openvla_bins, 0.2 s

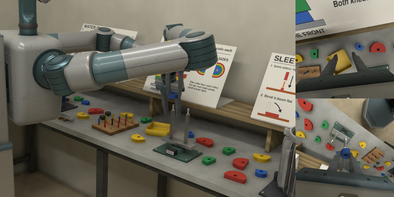R 106 -22 1655, 2 83 55, -96 -13 23, 34. L 113 67 1892, 11 88 46, 76 22 -61, 60. Base. Camera 707, 5 -96 -29

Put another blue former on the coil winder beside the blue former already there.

148 137 115 126 160 139 49 155 143 120 131 128 126 119 128 128 128
